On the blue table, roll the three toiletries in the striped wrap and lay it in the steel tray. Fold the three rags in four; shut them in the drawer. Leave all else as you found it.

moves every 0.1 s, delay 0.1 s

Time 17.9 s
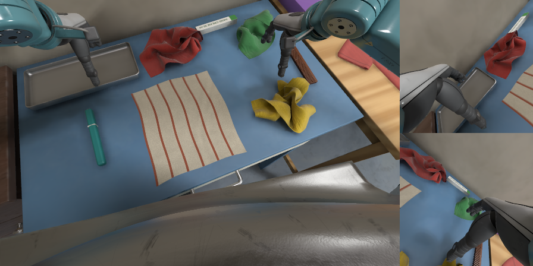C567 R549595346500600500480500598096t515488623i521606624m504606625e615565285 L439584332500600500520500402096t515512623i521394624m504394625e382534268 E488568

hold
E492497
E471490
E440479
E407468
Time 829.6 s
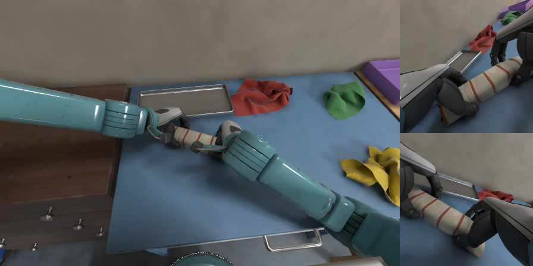C554 R513615323472595513532496595028t515518625i521572626m504551625e579603266 L487615331530595493466504406039t515484624i521429625m504430626e404535291 E494554

Rt501514498i500492499
hold
Ri500492498
Rm500495498
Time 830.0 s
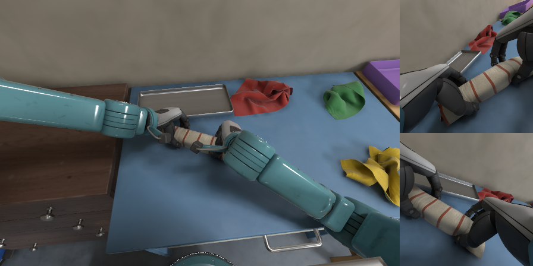C554 R512615323472595513532496595028t515518625i521572626m504551625e579603266 L487615331530595493466504406039t516484624i521429625m504430626e404535291 E494554

R500501500i499492498
hold
hold
hold
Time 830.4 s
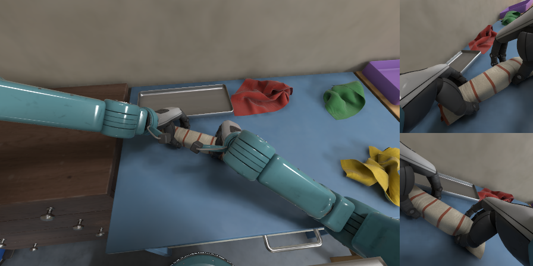C554 R512615323472595513532496595027t514518625i521571625m503550625e579603266 L487615331530595493466504406039t516483624i521429625m504430626e404535291 E494554

hold
hold
hold
hold
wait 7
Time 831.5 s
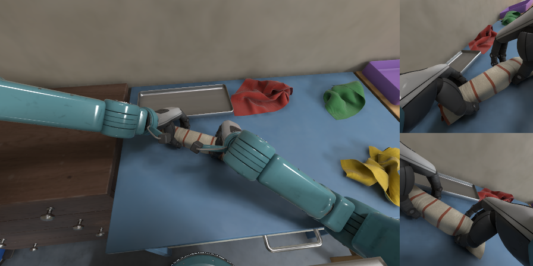C554 R512615323472595513532496595027t514518625i521571625m503550625e579603266 L487615331530595493466504406039t516483624i521429625m504430626e404535291 E494554

hold
hold
hold
hold
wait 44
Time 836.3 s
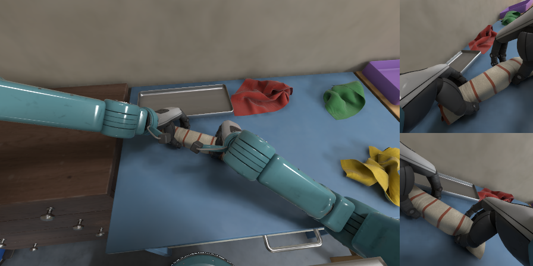C554 R512615323472595513532496595027t514518625i521571625m503550625e579603266 L487615331530595493466504406039t516483624i521429625m504430626e404535291 E494554

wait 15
R500500500 L500501499
L500500499
R500498500 L500498499
R500497500t501512498i500494499m501497499 L500497500
R500495500t501509498i500496499 L500495501t500490499i500505499
R500494501t501509499m501497499 L500494500t500491499m500505499
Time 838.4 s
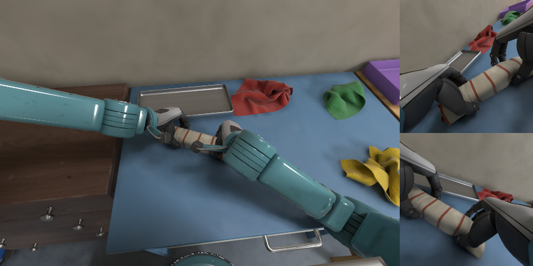C554 R513615322472595513532497595028t514518625i521571625m504550625e579602267 L487615331530595493466503406038t516483624i521429625m504430626e404534291 E494554

R500493501 L500492500500499500500t499494499i500503499m500504499
R500492501500499500500 L500491500
R500492501 L499491500500499500500
R499491501500498500500 L499491499500499500500i500503500
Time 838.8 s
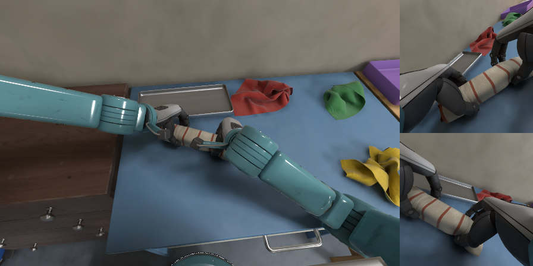C554 R513612323472595513531497595028t515518625i521572625m504551626e578602268 L487612331530595493467503406039t515484624i521429625m504431626e404532290 E494554

R499491501 L499491500500498500500t500492500i500504500
R500491501 L499491500t500491499
R500492501500498500500 L499492499500499500500t500490499i500505499m500505499e500491499
R499492501 L499491499500498500500t500489499i500506499
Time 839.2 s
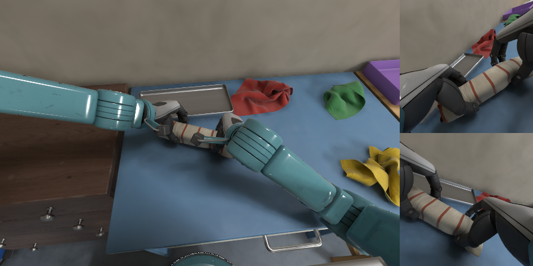C554 R512608323472595512530496595028t515518625i521572625m504551626e577601270 L486608331530595494469503405039t515484625i521429626m504431626e403529290 E494554

R498491503500497500500 L498491500500496500500t501488498i500507498m500506498
R496491505500495500500 L496492501500495500500
R496492507499494500500 L495492501500495500500
R496492507499494500500 L495492500500494500500
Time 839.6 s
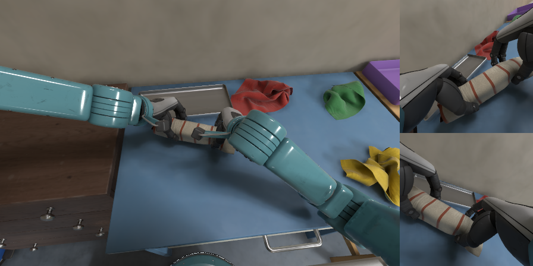C554 R512605324471595511525496597028t515518625i521572625m504550626e576600273 L485604331530595495474503404038t515484624i521429625m504431626e402527289 E494554

R496492507500494500500 L496492500500494500500
R496492507500494500500 L496492501500494500500
R496492507500494500500 L495492501500494500500
R496492506500494500500 L495492500500494500500
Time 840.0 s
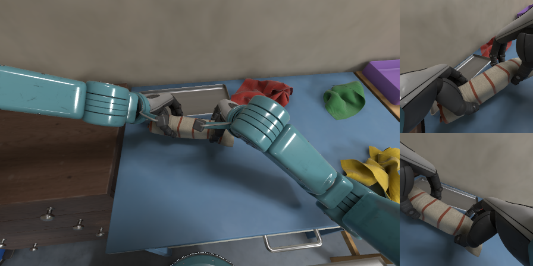C554 R510601327471595508516497599028t515518625i521572625m504551626e576598276 L483601331530595498482503402038t515484624i521429625m504431626e401525288 E494554

R497492506500494500500 L495492500500494501500i499507499
R497492506500494500500 L495492501500494501500
R497494506500495500500e502494508 L496493501500496500500
R498495504500497500500t500510498i500494499 L497495501500497500500
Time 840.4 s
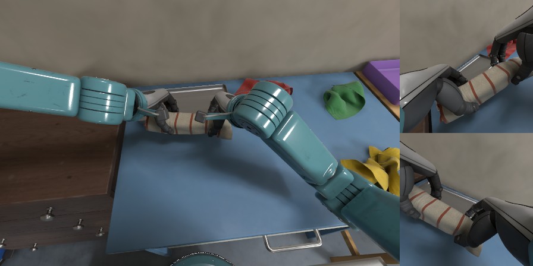C554 R508598330470595505507497600028t515518625i521572625m504551626e576596279 L481598332530595501491503400038t515484624i521429625m504431626e400524287 E494554

Rt500509499i500495500 L498498500500498500500
hold
R500500500
hold
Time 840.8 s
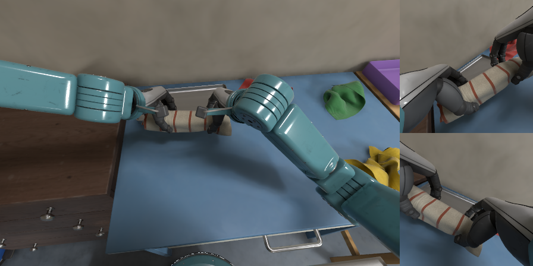C554 R508596331470595504504497600028t515518625i522572626m504551626e576594281 L481596332530595501494503400038t516484624i521429625m504431626e400523287 E494554

hold
hold
hold
hold
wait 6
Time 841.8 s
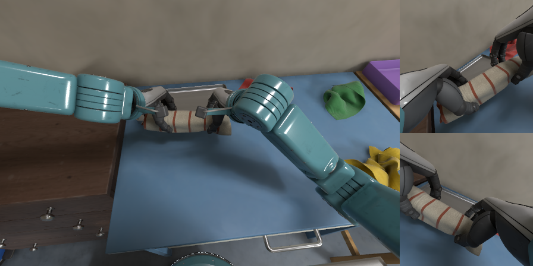C554 R508596331470595504504497600028t515518625i522572626m504551626e576594281 L480596332530595501494503400038t515484624i521429625m504431626e400523287 E494554

Rt501510499
hold
Ri499494499
hold
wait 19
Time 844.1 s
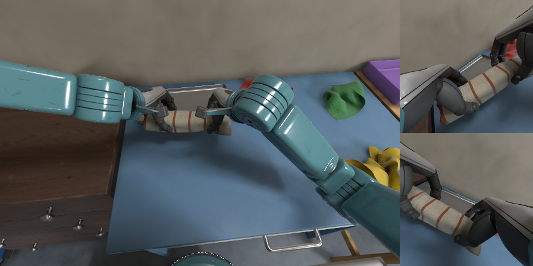C554 R508596331470595505504497600028t515518625i521572626m504550626e576594281 L480596332530595501494503400038t515484624i521429625m504432626e400523287 E494554

hold
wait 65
R499500503500499500500 L499499503500499500500
R498500507500498500500 L498499506500498500500
R497499511500497500500 L497499509500498500500e503496501
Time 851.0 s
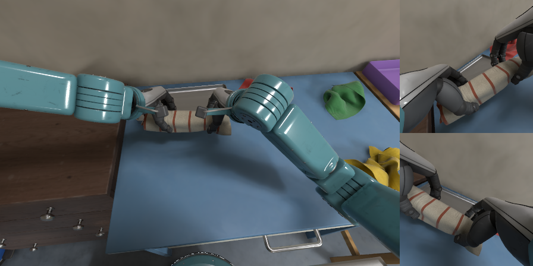C554 R507597331470595504504497600028t515518625i521572626m504550626e576594281 L480596332530595502494504400038t515484624i521429625m504432626e400523287 E494554

R496498514500497500500 L496499511500497500500
R495498515500497500500 L495498512500497500500
R495499515500497500500 L495498512500497500500
R495499515500497500500 L495498512500497500500
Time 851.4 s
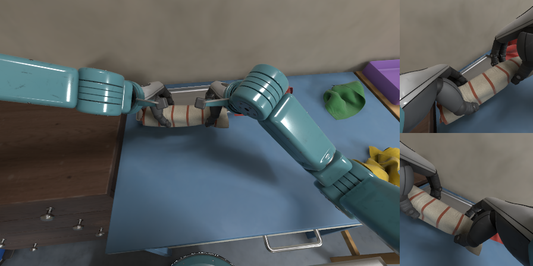C554 R506596337470595503500496600028t515518625i521572626m504550626e575592284 L479596336530595503498503400038t515484624i521429625m504432626e400522287 E494554

R495498515500497500500 L496499512500497500500
R495498515500497500500 L495499513500496500500
R496499515500497501500 L495499512500496500500
R497500516500497501500 L496500512
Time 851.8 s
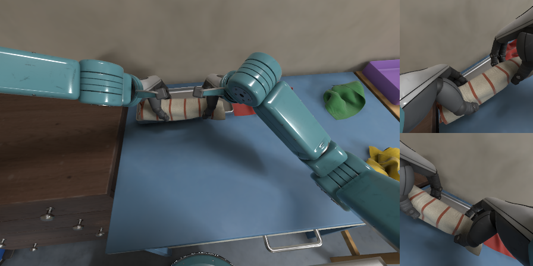C554 R504595343470595502495497600028t515518625i521572626m504550626e573590287 L477595342530595504503503400038t515484624i521429625m504432626e401523287 E494554

R497501516500497500500 L497501513500498501500e506498503
R497501515t500511499i500493499m500497499 L497501514500498501500e506498503
R497501515500498500500t500512498 L497501514500497500500e505500503
R497501515500498500500t500511498 L497502513e504503503
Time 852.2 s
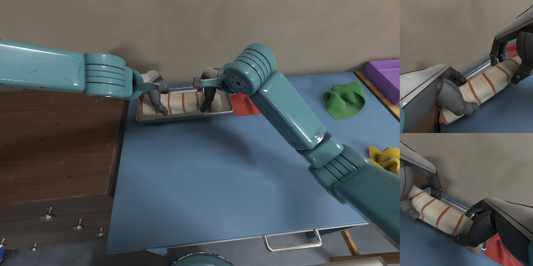C554 R502596350470595501491496600027t515518625i521572626m504549626e571588289 L475596348529595505506503400038t515484624i521429625m504432626e403523289 E494554

R497501516500498500500m500497499 L497501513500498500500e505501503
R497501515500498500500 L497501513500498500500e505501503
R498502515500498500500t500510499 L498502513500498500500e505501503
R498503513500498500500 L498504512500498500500
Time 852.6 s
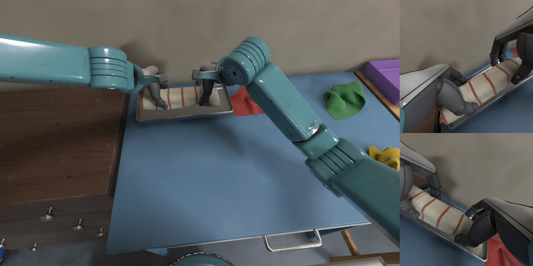C554 R501597356470595500488497599026t515519625i522573626m504548626e569586292 L474596353530595506510503401038t515484624i521429625m504432626e405523290 E494554

R498505510 L498505510
R499506507500499500500 L499506506500499500500
R499508505m500498499 L499508504
R500510503 L500509503
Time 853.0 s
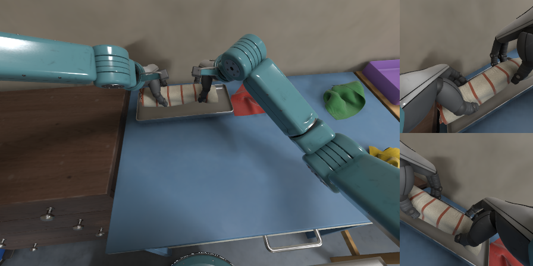C554 R500598361470595499486497599025t515520625i521573626m504547625e568584293 L473598357530595507512503401038t515484624i521429625m504432626e407525291 E494554

R500510503i499492498 L499510503
R500509503 L500509503
R500509503 L500509504
R500509503t500508498i500493499m500499500 L500508504
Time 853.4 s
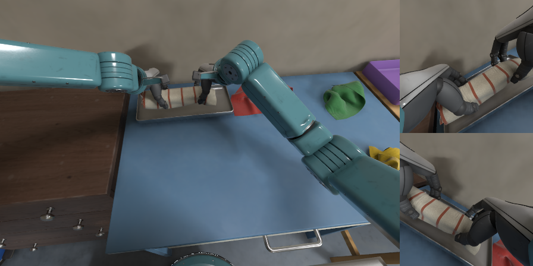C554 R500602362470595499486497599021t515522625i521571626m504546625e568585292 L473602359529595507512503401038t515484624i521429625m504432626e407528292 E494554

R499508503t500507499i501495500 L500508503
R499507504t500504499 L499507503
R499507504 L500507504
R500507504t500503500i500497500 L500507504
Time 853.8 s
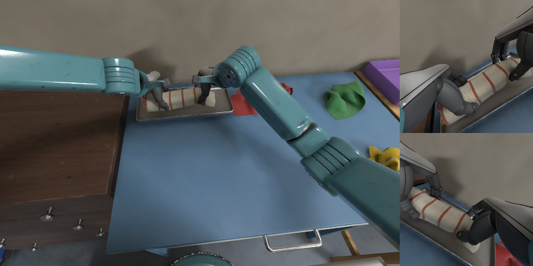C554 R500606364470595499486497599011t515529624i521565625m504545625e567586292 L473606360530595507512503401038t516484624i521429625m504432626e408530292 E494554

R500506504 L500507504
R499506504t500504500 L500506504e506502503
R499506504i500497499 L500506504
R499506504t500505499 L499505504
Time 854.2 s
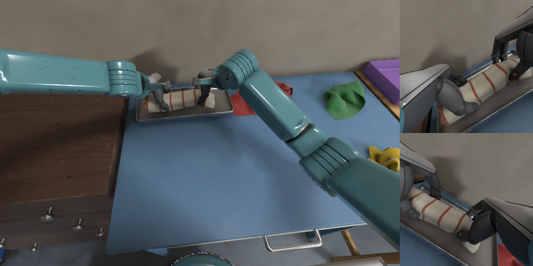C554 R500609366470595499486497599010t515529625i521564626m504545625e567586292 L473609362530595507512503401038t516484624i521429625m504432626e410532293 E494554

R500505504i500497499 L499505504
R500504504 L499504504
R500504504 L500504504
R500504504 L500504504499500500500
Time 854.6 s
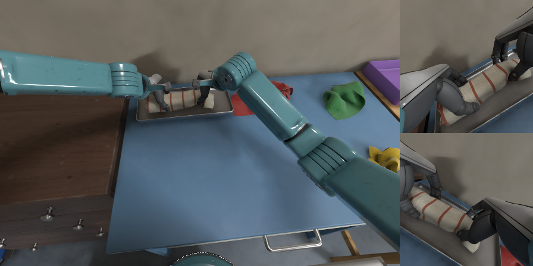C554 R500611367470595499486497599009t515530624i521563625m504545625e566586292 L473611364530595507512503401038t516484624i521429625m504432626e411534294 E494554

R500504504499500500500 L500504504
R500503504 L499504504
R499503504 L499503504
R500503504 L500502503
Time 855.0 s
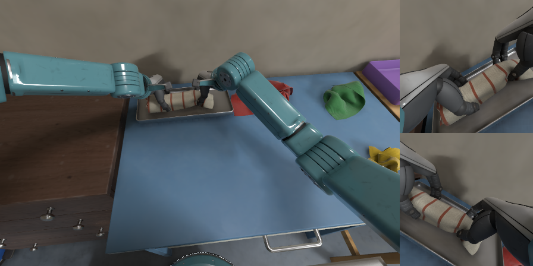C554 R500613369470595498486498599008t515530624i521563625m504545625e565586293 L473613366530595506512502401038t516484624i521429625m504432626e413535295 E494554

R500502503 L500502502499500500500
hold
hold
L500500500
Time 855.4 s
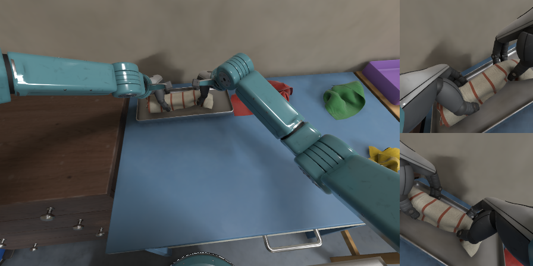C554 R499614370470595498486498599008t515530624i521563625m504545625e564585293 L473614367530595505512502401038t516484624i521429626m504432626e414536295 E494554

hold
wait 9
R500500500499500500500
hold
hold
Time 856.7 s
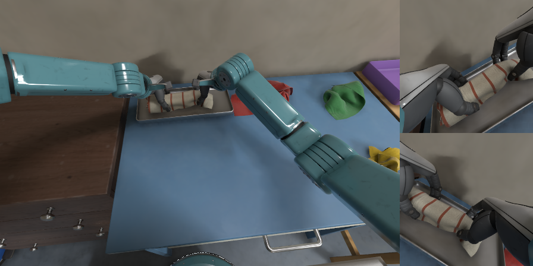C554 R499614370470595498486498599008t515531624i521563625m504545625e564585293 L473614367530595505512502401038t516484624i521429626m504432626e414536295 E494554

Rt500503499m500501500 Li500507499m500504499
Rt500496500i500505501m500512502 Lt500494500i500501500m500498500
Rt500484501i500516501m500529503 Lt499503500i500492500m500488500
Rt500478500i500522500m500540501 Lt499508500i500486500m500487500
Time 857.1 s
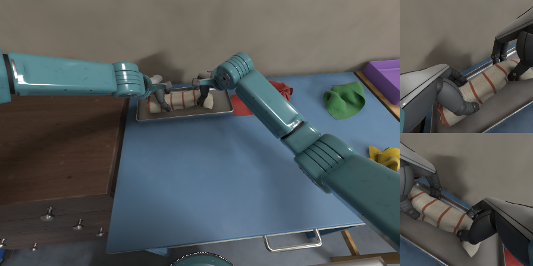C554 R499614370470595497486499599015t515528624i521565626m504552626e564585293 L473614367530595505512502401040t516484624i521427626m504430626e414536295 E494554

Rt500482500i500517500m500530499 Lt499510500i500487500m500484500
Ri500509499m501519496 Lt500507500m500491500
Rm500506498 Lt500503500
Rm500501500
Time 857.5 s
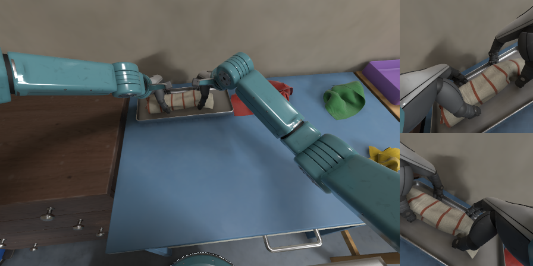C554 R499614370470595497486499599063t515508625i521585625m504588624e564585293 L473614367530595505512502401063t515492624i521414626m504414626e414536295 E494554

Rm500498501
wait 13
L500501500
L500501500500501500500
hold
hold
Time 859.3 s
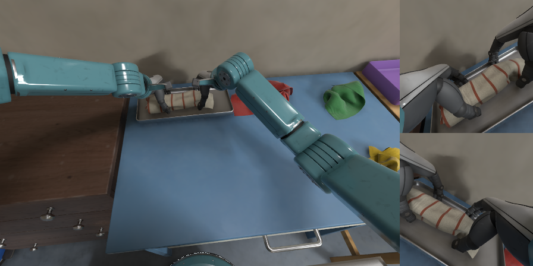C554 R499614370470595497486499599064t515507625i521586625m504587625e564585293 L473614367530595505512502401064t515493624i521413626m504413626e414536295 E494554

L500500500
R500498500 L500498500m501500500
R500495500 L500495500m501500499
R500493500 L500493500
R500494500 L500494500
